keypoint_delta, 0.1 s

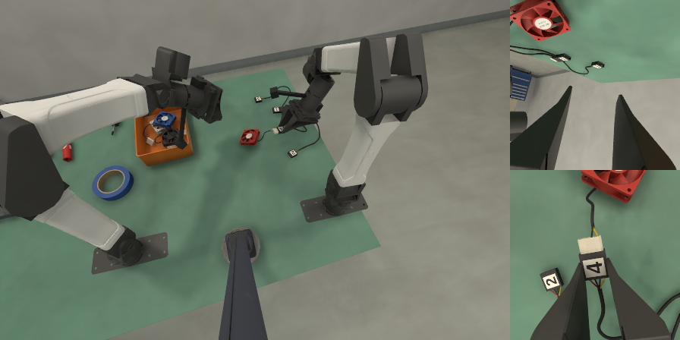R 91 561 464, -37 91 -19, -36 5 93, 23. L -129 503 469, 51 66 56, -76 4 65, 45. Camera 627, 0 88 48, 100 0 0

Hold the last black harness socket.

R503492497489495505495494485 L533510489532484497520484484
